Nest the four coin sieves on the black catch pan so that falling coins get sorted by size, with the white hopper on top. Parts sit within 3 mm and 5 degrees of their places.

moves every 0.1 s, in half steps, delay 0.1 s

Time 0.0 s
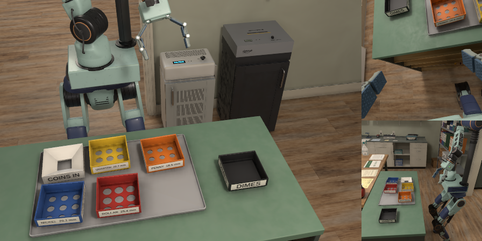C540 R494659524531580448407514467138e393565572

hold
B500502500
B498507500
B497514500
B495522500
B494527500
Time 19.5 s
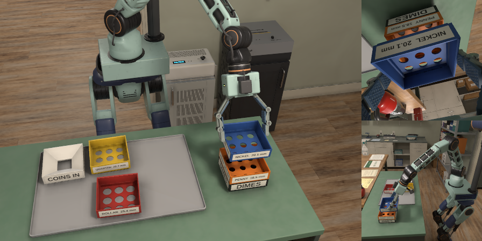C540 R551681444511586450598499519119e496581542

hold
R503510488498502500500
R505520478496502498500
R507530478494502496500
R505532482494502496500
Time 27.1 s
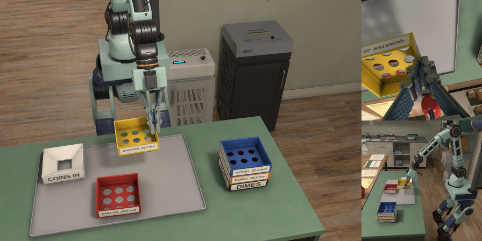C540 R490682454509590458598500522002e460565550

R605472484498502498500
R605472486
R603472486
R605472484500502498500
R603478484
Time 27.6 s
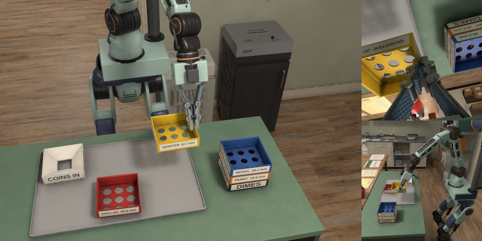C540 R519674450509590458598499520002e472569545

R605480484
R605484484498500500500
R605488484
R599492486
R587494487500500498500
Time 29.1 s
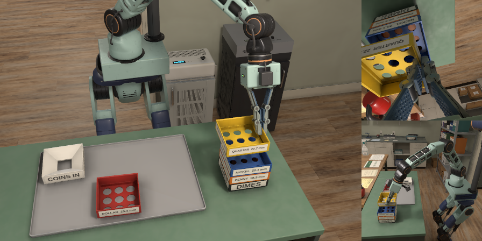C540 R563675442507590458598500517002e499588532

R520538495500502502500
R510532497
R502522500
R498518500
R498514500
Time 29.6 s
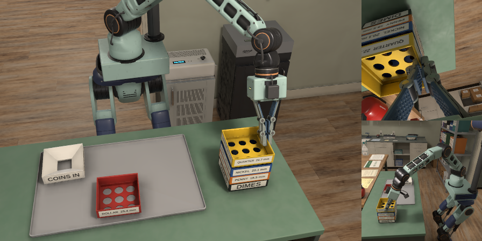C540 R566683441506591458599501517002e502593531

R500512500
hold
R500504502500500500500
hold
hold
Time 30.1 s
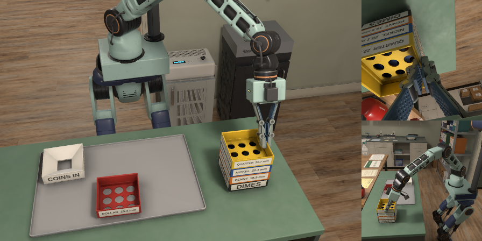C540 R566684441507590457599501517002e503593531

R500502500502500502524
hold
R500502500502500500500
hold
hold
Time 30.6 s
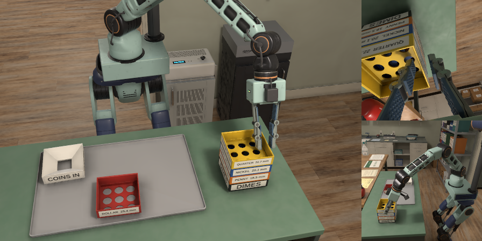C540 R566685442506590458599501517030e503593531

hold
R500496500
R500478500
R498456498
R480438495
R455438490
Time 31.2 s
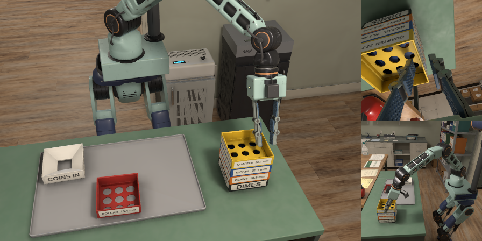C540 R566678441506590458599501517030e500590532

R425458482
R403484477500500500500
R394500476498500500500
R394506476
R394510476498500500500
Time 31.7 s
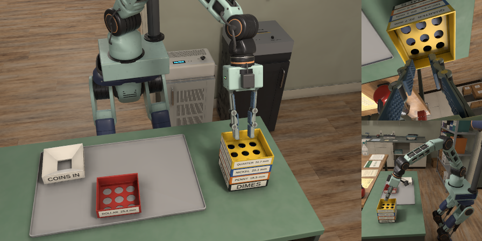C540 R542671436507590457599501517030e486579533

R394516476498500500540
R397524478498500500540
R401532478498500500540
R401538478498500500540
R401542480498500500540
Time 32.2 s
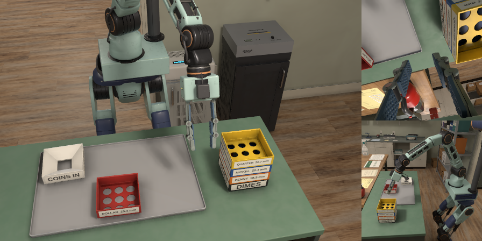C540 R514677430507589455599501517058e473575532

R403542479498502498540
R403542477498502500540
R403542477498500500540
R403544479498500500530
R401544480498500500500
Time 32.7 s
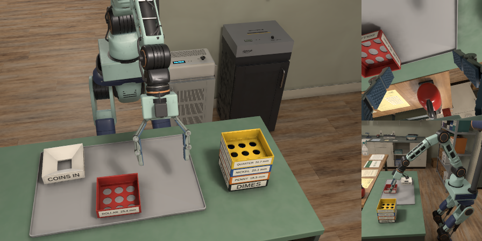C540 R484690424508588453599500517136e462576526

R405542479
R413538481
R423534482
R441526485
R459518490
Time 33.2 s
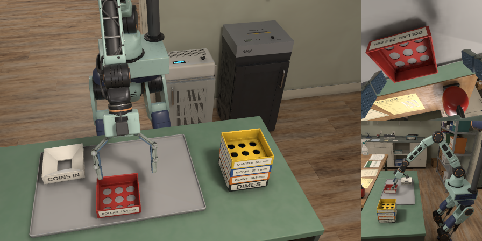C540 R463700420508588453599501517138e448581518

R480508497
R494502500
hold
R500500500
R500502498
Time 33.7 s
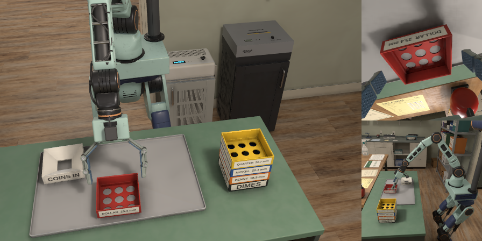C540 R459702419508588453599501517138e446581518

R500514492498502498500
R499526486496502498500
R499534484498502498500
R501532484
R501526486
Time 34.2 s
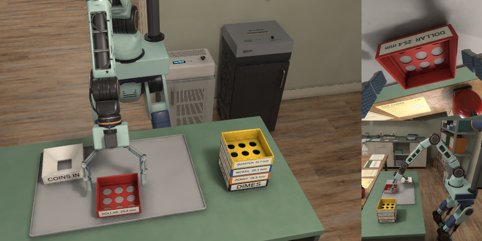C540 R459709415508587451599500515138e446586513

R501518490
R502510496
hold
hold
R500500500500500500466
hold
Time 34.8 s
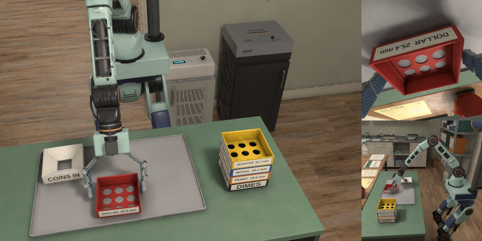C540 R459711414508587451599500515138e446587511

hold
hold
hold
hold
hold
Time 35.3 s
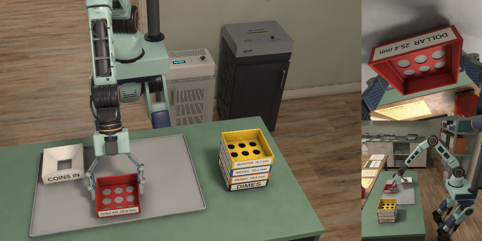C540 R459711414508587451599500515119e446587511

hold
R500478500
R502454502
R514426507
R531414512
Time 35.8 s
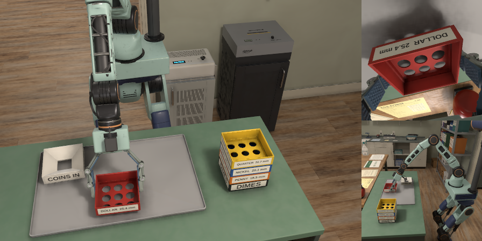C540 R459704415508587451599500515119e447583516

R555420519
R578432526
R590446531
R594452535500498500500
R594458533
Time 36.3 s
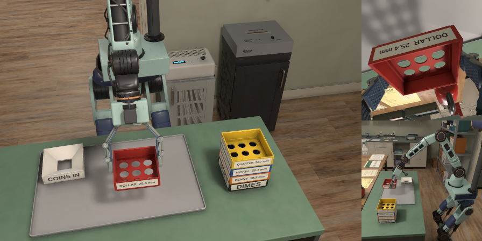C540 R478685421508587451599500515119e459574528

R596458533
R596458533
R594458533
R594460533
R596462533500498500500
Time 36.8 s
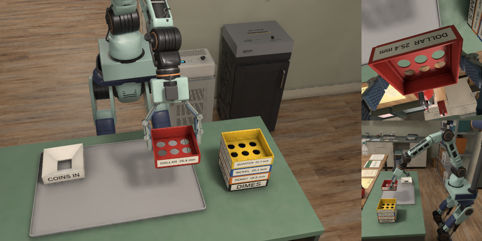C540 R505673430509587451599499516119e470571537

R600470534
R602478534
R602484534
R600488536
R592494533
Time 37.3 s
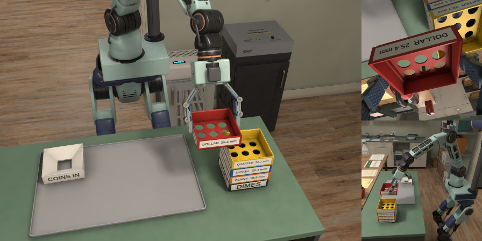C540 R532666439509587451599500517119e481573541

R584496527
R565500522
R543500516
R520500507
R506498504
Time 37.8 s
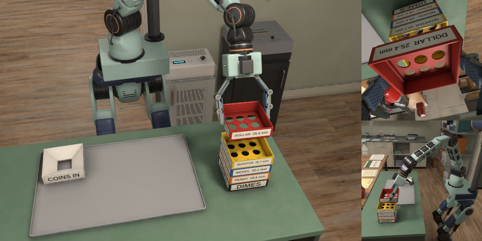C540 R550666445509587451599500517119e488577541

hold
R500500500
R500502496
R503512486
R505522476
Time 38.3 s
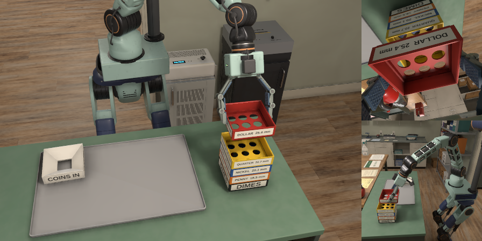C540 R551666445509587451599499517119e489577540

R506534470
R504538472498500498500
R503536482
R500530494
R500520500
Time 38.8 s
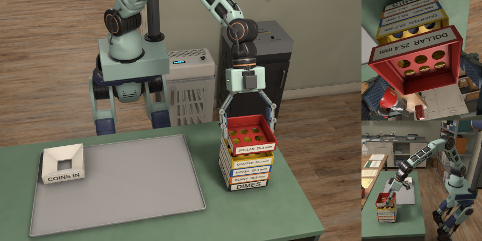C540 R552676438510586451599499517119e492582535

R500514500
R500514500
R500514500
hold
hold
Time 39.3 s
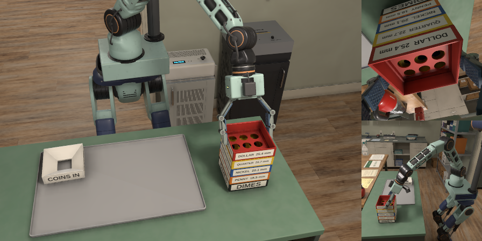C540 R552679438509586451599499517119e493583535

R500502500500500500519
hold
hold
hold
hold
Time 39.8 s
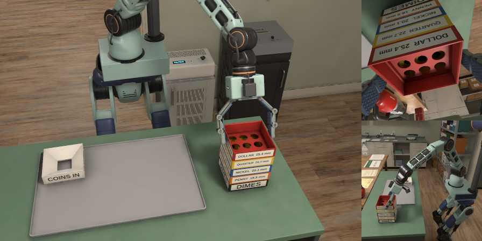C540 R552680438509587451599499517138e493583535

hold
R500496500
R500478500
R496458500
R474444501
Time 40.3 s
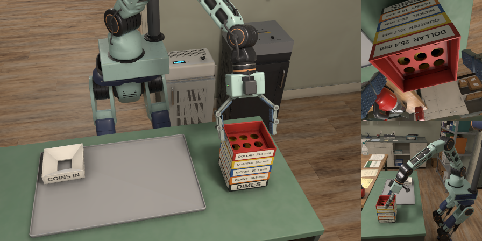C540 R552675438509586451599499517138e492582536

R450442503
R424460506
R406486507500498500500
R396504506
R396510506
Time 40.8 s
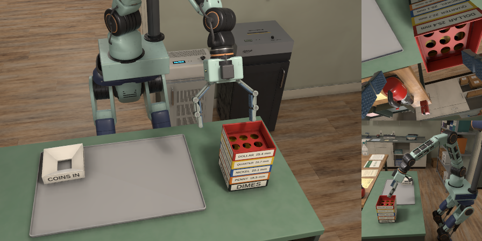C540 R530667440510586450598499518138e478572542

R398516508504500502500
R400520508
R398524508502498502500
R398526508
R400526506502498502500
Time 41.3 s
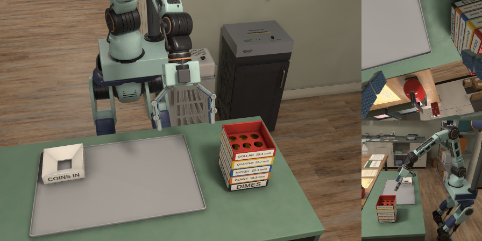C540 R502673442510587452598499519138e465567546

R402530505
R402532507504500500500
R402532507504498500500
R400530506
R402532505502498502500
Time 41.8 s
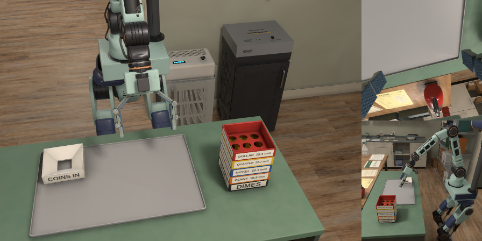C540 R475681444511588454598499521138e454566546

R402532507
R400532506502498502500
R400532508e443506487
R402532505
R398532506
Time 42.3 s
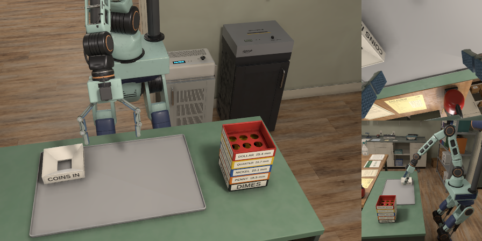C540 R448690446510589455598500522138e440567542

R400530508502498500500
R400530508
R402530505
R412528505
R424526506
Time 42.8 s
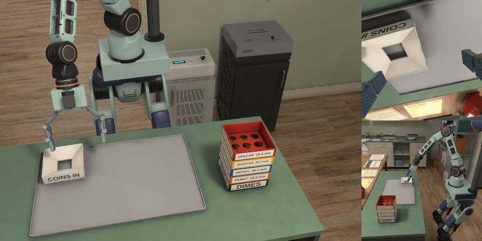C540 R419699449511589456597499523138e423572540

R442518503
R458512502
R478508501
R492502500
hold
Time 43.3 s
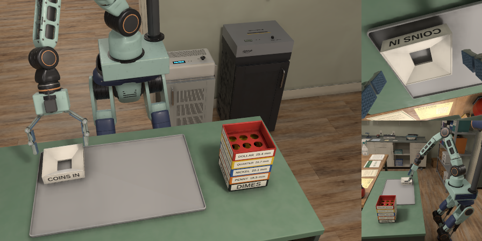C540 R411701449511589456597500523138e416575539

hold
R502514494
R501528490
R503536486
R503532486
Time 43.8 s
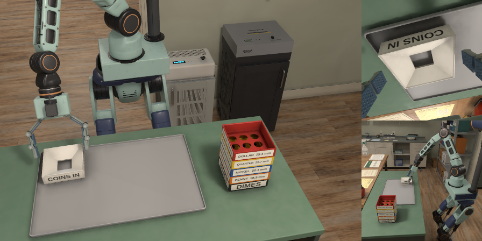C540 R412706448511589456597500523138e414578536

R503524488
R502518492
hold
hold
hold
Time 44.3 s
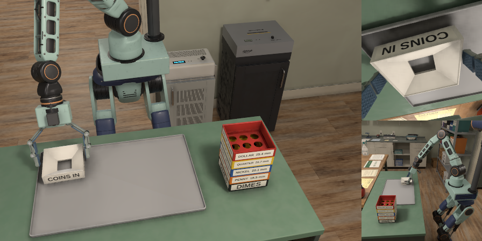C540 R412710446510589456597500523138e412580532

R500500500498502500466
hold
R500500500500500500500
hold
hold
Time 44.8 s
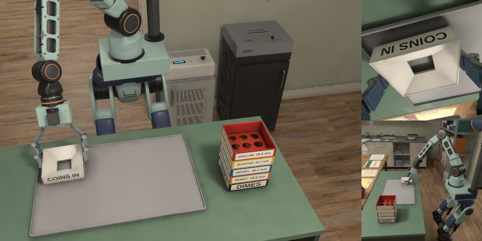C540 R412710446510589456597500522119e412580532

hold
hold
hold
R500480500
R504454500
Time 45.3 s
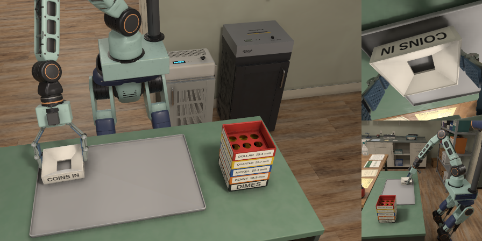C540 R412709446510589456597500522119e413579533

R518428501
R534416500
R560424501
R584440499
R598456501
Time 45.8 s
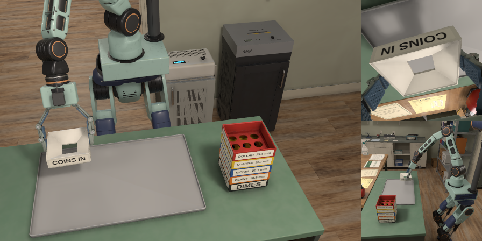C540 R425690445510589455598500522119e429569542

R600462500
R602466500502502500500
R602468500
R602468500
R602466500
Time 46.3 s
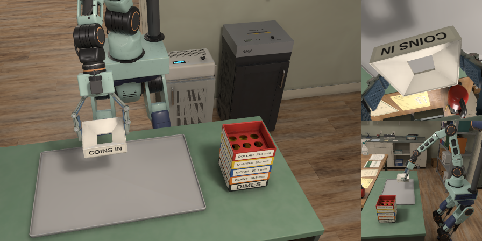C540 R456679445509589456598500521119e444565547

R602466500500502500500
R602466498
R604466498500502498500
R600468500
R600468500
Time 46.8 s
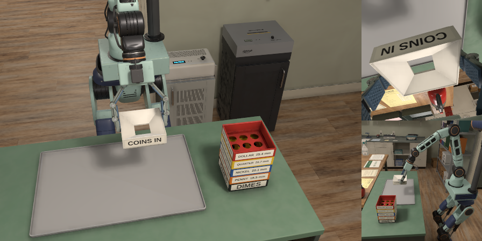C540 R481671445509589456598500520119e453564549

R602466500500502500500
R604466500
R604468500
R602470498
R606474498
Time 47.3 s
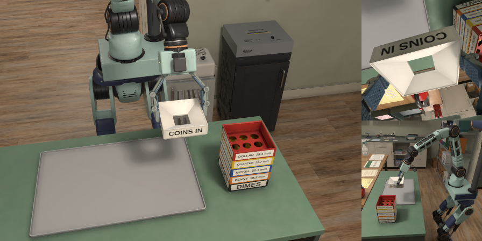C540 R510662444508589456598500519119e462566545

R606480500500502498500
R606484500
R598490501
R586494499
R566496500
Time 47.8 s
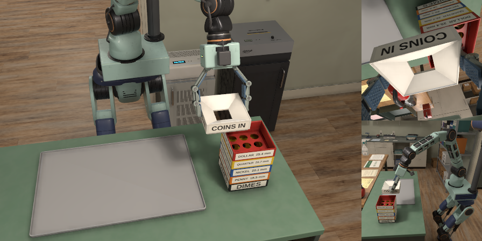C540 R539658444508589456598500517119e474572538

R546498501
R522498501
hold
hold
hold
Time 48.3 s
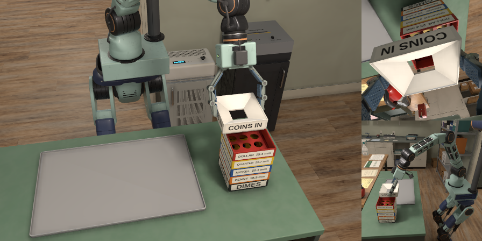C540 R543658444509589456598499518119e477574536

R514508491
R529520482498502502500
R537532478
R535536480
R523536485
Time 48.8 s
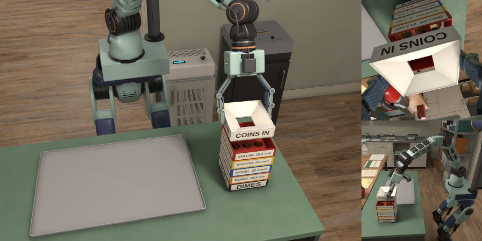C540 R551665439507589455599500517119e484580531

R512530493
R504522500
R500518500
R500516500500502500500
R500514500
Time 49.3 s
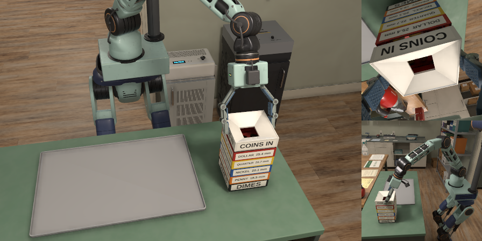C540 R552671439507589455599500516119e486582529

hold
R498504500
hold
hold
R498502500500500502519
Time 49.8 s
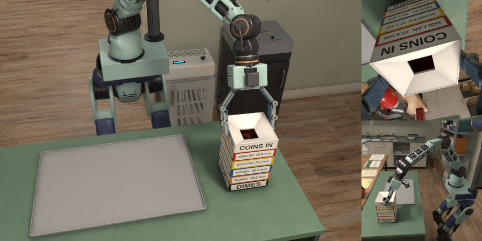C540 R552671439508589454599500516119e486582529

hold
hold
R502500500
hold
hold
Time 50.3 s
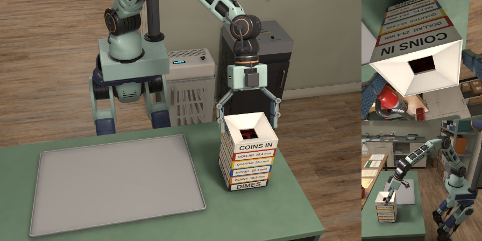C540 R552672439507589454599500516138e487582529

R500488502
R498470508
R495448524
R492432542
R489428563
